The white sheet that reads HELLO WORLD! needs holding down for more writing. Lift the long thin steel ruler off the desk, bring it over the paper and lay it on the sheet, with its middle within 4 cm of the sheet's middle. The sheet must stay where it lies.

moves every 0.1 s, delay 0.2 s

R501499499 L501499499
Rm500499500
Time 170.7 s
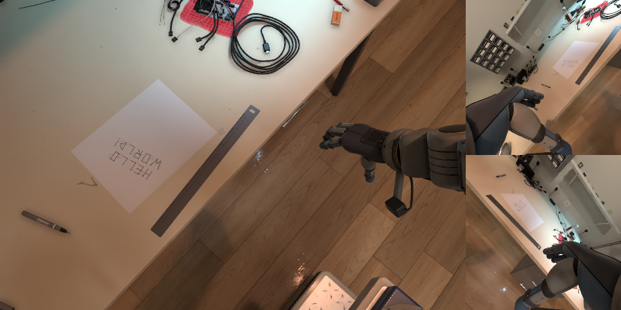C569 R552666310500600500426500567081t513490603i518589604m503590605r489590602e572556243 L475648234500600500574500433081t513510603i518411604m503411605r489410602e542556168

Ri498500500m500484499r500491501
Ri496500500m500463488r500464495
Ri496500500m501453468r502446473
Ri497500500m502464463r502456456
Rm501484473r502480460
Rm501496488
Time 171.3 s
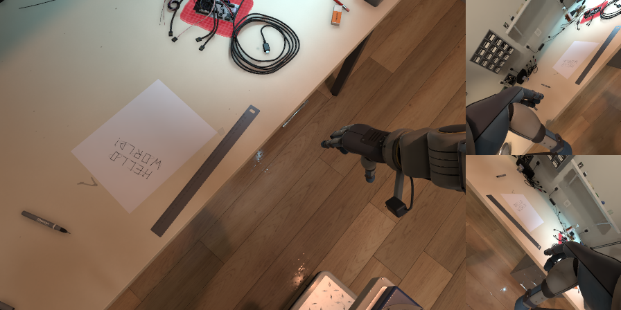C569 R552666310500600500426500567063t513490603i514589604m504541578r491537578e572556243 L475648234500600500574500433081t513510603i518411604m503411605r489410602e542556168

Rm500499494
Rt500501500i500499500m500500496r500500497
R494502501t500508501i499491500r500500499
R485506502500499500500t500512496i500487494
R472511505t500515490i500485488
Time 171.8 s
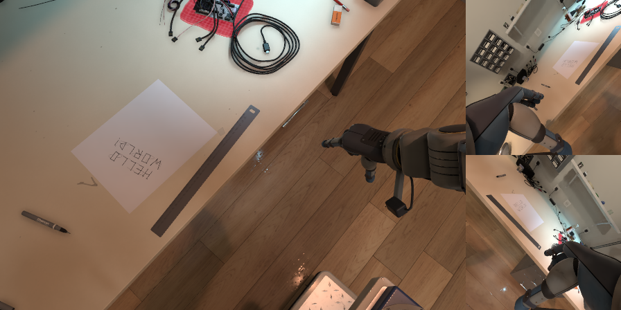C569 R552666310500600500426500567059t513490603i513587604m505537563r491534556e572556243 L475648234500600500574500433081t513510603i518411604m503411605r489410602e542556168

R460515508500498500500t500513487i500489488
R454518509t500510490i500491493
R453520508501498501500t500503499i500498499
R453521508501497501500t500509499i501491497m500500497r500500498
R453521509t500504498i500498499m500499500r501500500
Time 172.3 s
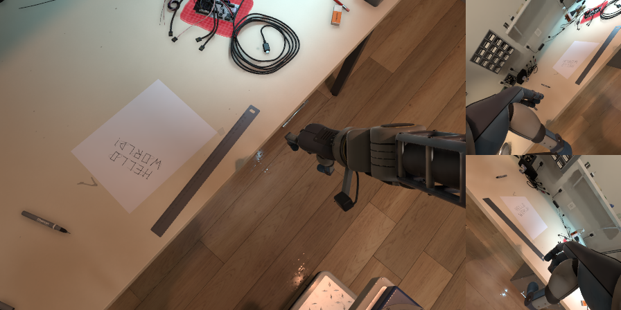C569 R533674314500600499424501565029t513510592i513567592m505537563r491534556e564559253 L475648234500600500574500433081t513510603i518411604m503411605r489410602e542556168

R454522509500498500500t501512495i502490496m500500499r500500499
R455523509500498500500t500498499i500503501m500500501r500500501
R455524508501498500500t500497500
R455525508501498501500
R458526508500498501500
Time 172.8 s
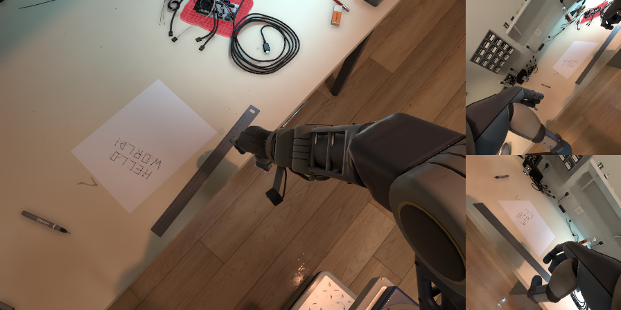C569 R507687318500600499422501562019t513517590i514561591m505537562r492534555e545568266 L475648234500600500574500433081t513510603i518411604m503411605r489410602e542556168

R463526507500498500500
R471522505501498500500e476523510
R480515504
R489508502
hold
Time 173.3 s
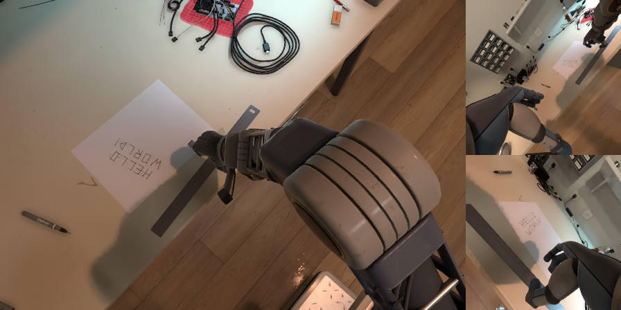C569 R486701322500600500419500559024t513514591i514565592m505537562r492534556e526583273 L475648234500600500574500433081t513510603i518411604m503411605r489410602e542556168

R500499500
hold
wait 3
R502498499
hold
hold
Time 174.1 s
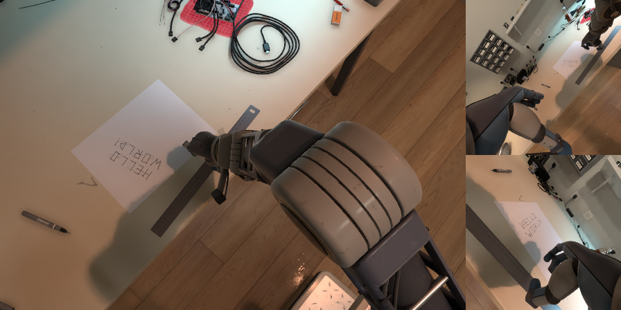C569 R485702322500600500419500559024t513514590i514565592m505537562r492534556e524584273 L475648234500600500574500433081t513510603i518411604m503411605r489410602e542556168

R501501499
R501512500
R502524500
R502530499
R501528499e479525504
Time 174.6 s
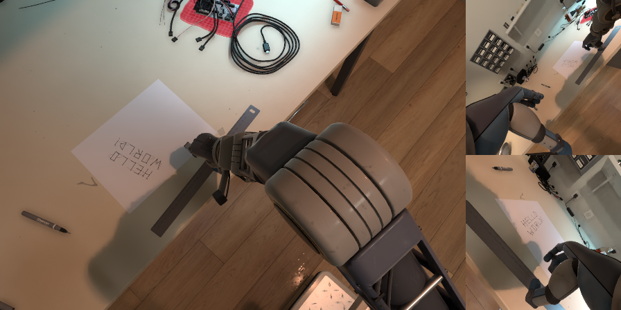C569 R485705322500600500419500559024t513514590i514565592m505537562r492534556e523586273 L475648234500600500574500433081t513510603i518411604m503411605r489410602e542556168

R501519500e484519501
R500509500e492510500
R501504500e497505501
R501503499499500500500e498504501
Re498503501
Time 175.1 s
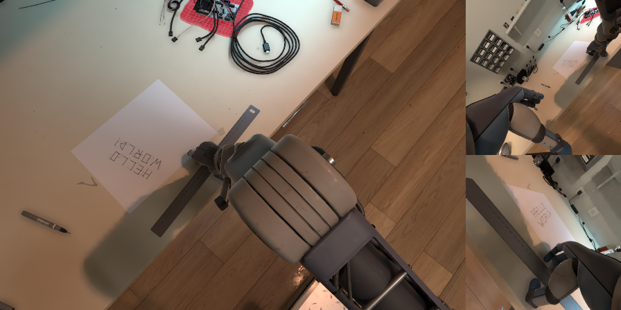C569 R486716323500600500419500559024t513514590i514565591m505537562r492534556e515596275 L475648234500600500574500433081t513510603i518411604m503411605r489410602e542556168

Ri499501501
hold
hold
Rt501504500i500496501
hold
hold
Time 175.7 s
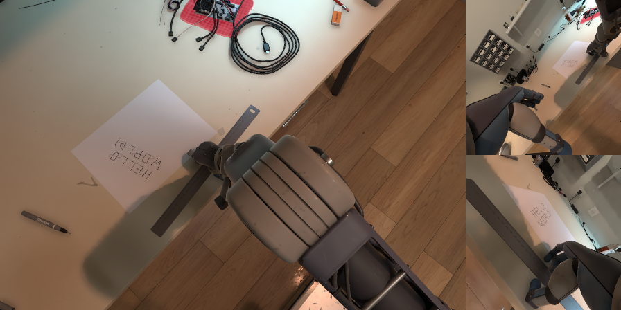C569 R486716323500600500419500559024t513514590i513564591m505537562r492534556e514596275 L475648234500600500574500433081t513510603i518411604m503411605r489410602e542556168

Rt500503501i500496501
Ri500496501
Ri500496501
R501503498t499497500i500496501
Ri500496501
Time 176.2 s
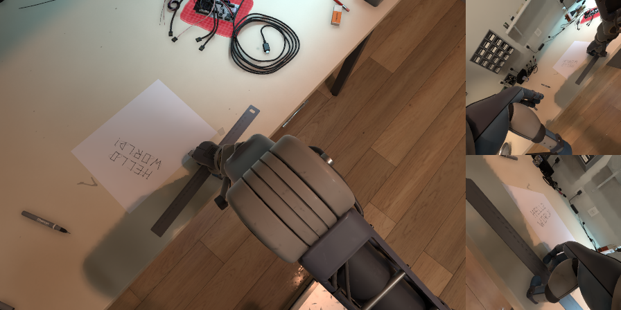C569 R485716323500600500419500559017t514519590i514559591m505537562r492534556e514596275 L475648234500600500574500433081t513510603i518411604m503411605r489410602e542556168

Ri501496501
Ri501496501
Ri500496501
Rt501501500i500499500
Rt501507499i501495498m500500498r500500498
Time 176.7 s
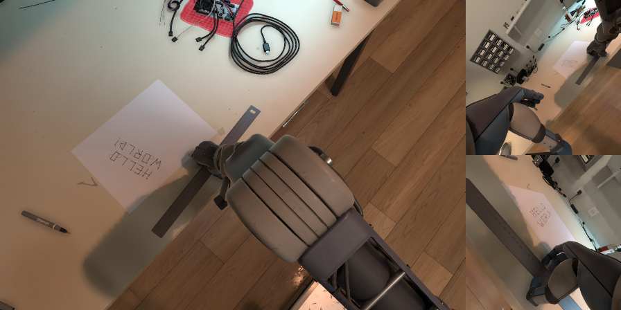C569 R485716323499600500419500559017t513516590i515555591m505537562r492534556e514596275 L475648234500600500574500433081t513510603i518411604m503411605r489410602e542556168

Rt501511498i501491497m500500497
Rt501512497i501489495r500500497
Rt501512497i502487495m500500497
Rr500500498
Rm500500497r500500498
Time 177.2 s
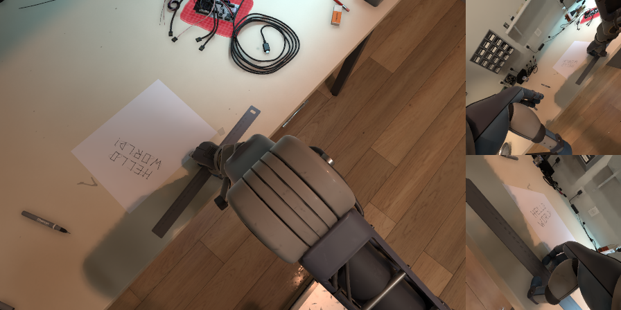C569 R485716322500600500419500559016t513518591i514556591m505537559r492534553e514596275 L475648234500600500574500433081t513510603i518411604m503411605r489410602e542556168

hold
R501503498t501511496m501500498r500500498
R501501498m501500498r500500498
R501498498
R501495498m500500498r500501498
R500491499
R500486500
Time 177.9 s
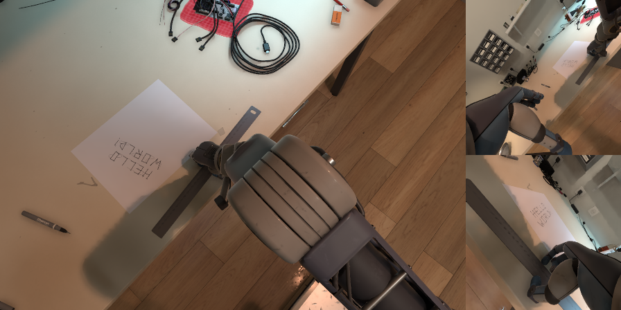C569 R486715322500600499419500559015t514519591i515556592m506537555r492534549e515596274 L475648234500600500574500433081t513510603i518411604m503411605r489410602e542556168

R501483500
R501482499i502487493m500501499r500501499
R500483499
R500489499
hold
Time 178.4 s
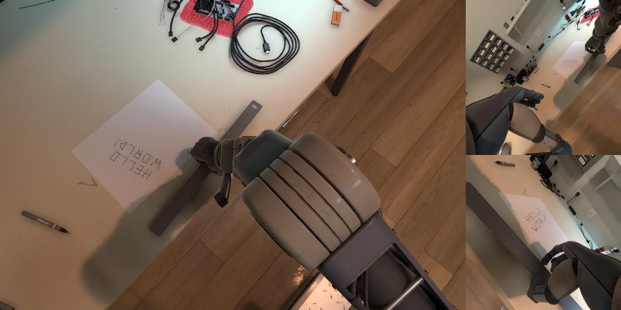C569 R486708322500600500419500559015t514519592i515556592m506537553r492535548e518590273 L475648234500600500574500433081t513510603i518411604m503411605r489410602e542556168

R501499500
hold
R500499500
R496497501
R491496504
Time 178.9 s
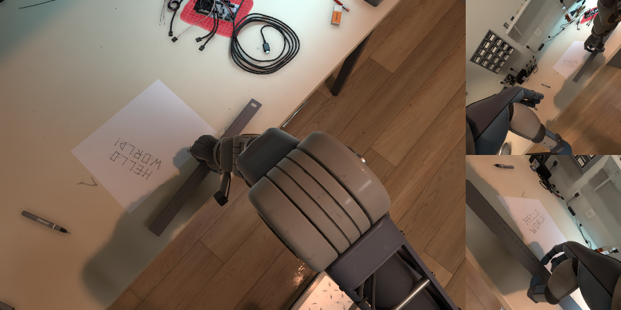C569 R486706322500600499419500559016t514519592i516556592m506538553r492536547e519588272 L475648234500600500574500433081t513510603i518411604m503411605r489410602e542556168

R484494508e503501505
R476493510e504503508
R469493514e503506511
R464495517e503511515
R461497517e505516521
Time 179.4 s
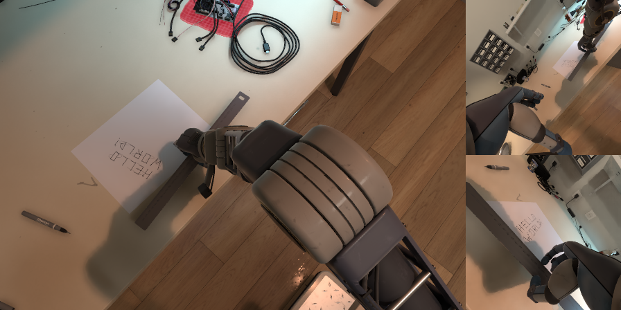C569 R477704326500600499419500559016t514519592i516556592m506538553r492536547e520589274 L475648234500600500574500433081t513510603i518411604m503411605r489410602e542556168

R460500517e509520528
R461503517501500501500e510527534
R463507517e509534533
R470512514e502535525
R478515510e496531515
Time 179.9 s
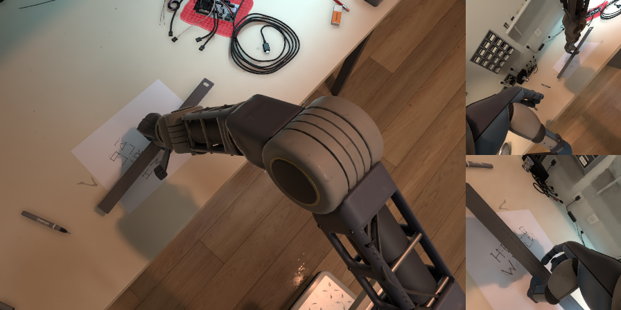C569 R453706336500600500419500559016t514519592i516556592m506538553r492536547e525603291 L475648234500600500574500433081t513510603i518411604m503411605r489410602e542556168

R487514506
R494511502
R498508499
R500507499
R501505500
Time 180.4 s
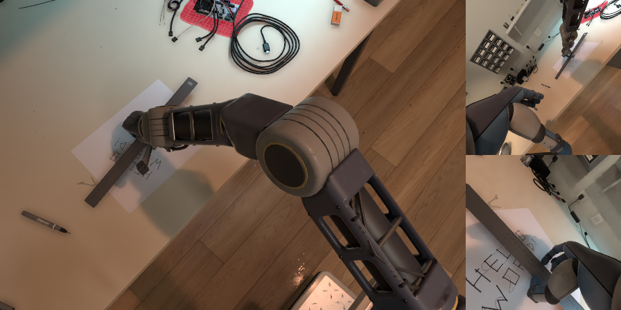C569 R446713339500600500419500559016t514519592i516556592m506538553r492536547e523614295 L475648234500600500574500433081t513510603i518411604m503411605r489410602e542556168

R501503499
hold
hold
hold
R500499500t500506497i500493497
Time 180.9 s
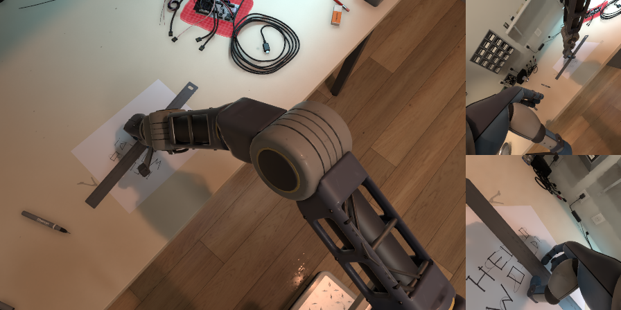C569 R447715339500600500419500559016t514519592i516556592m506538553r492536547e522615295 L475648234500600500574500433081t513510603i518411604m503411605r489410602e542556168

Rt501500500i500499500
Rt500498500i500502500
Rt499495501i500504500
Rt498492500i499510500m500499502r500499502
R501499499t499496499i499508500m500499506r500499504
Rt500498498i499505499m500498506r500498505
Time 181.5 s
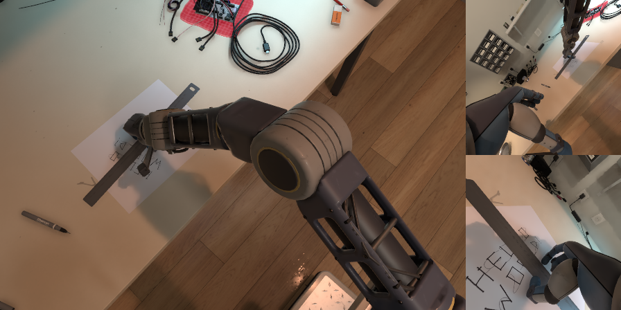C569 R446715340500600500419500559018t514517592i515558592m506538553r492536547e522615295 L475648234500600500574500433081t513510603i518411604m503411605r489410602e542556168

Rt500501498i499501499m500499506r500499505
R501496499t500501499m500500504r500499504
R501490499m500501503r500500503
R502482499t500492504i499508504
R505474498
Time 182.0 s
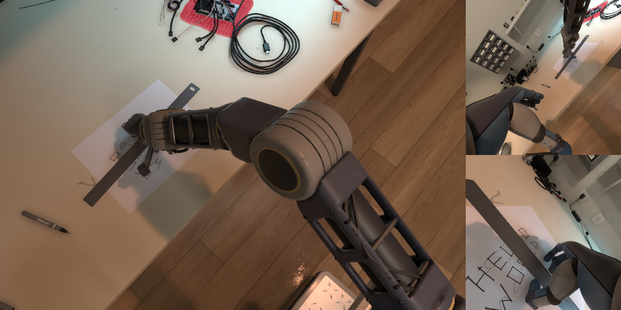C569 R447714339500600500419500559025t513513590i514565591m506536561r492534554e522613295 L475648234500600500574500433081t513510603i518411604m503411605r489410602e542556168

R510466495
R517461491
R525461487e520460487
R531465485
R530474485
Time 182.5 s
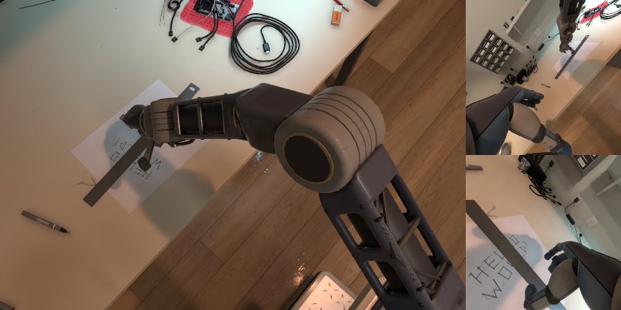C569 R452698337499600500419499559037t513505594i513573595m506537562r492534555e532598292 L475648234500600500574500433081t513510603i518411604m503411605r489410602e542556168

R526483487
R517491491
R507496496
R502499499
hold
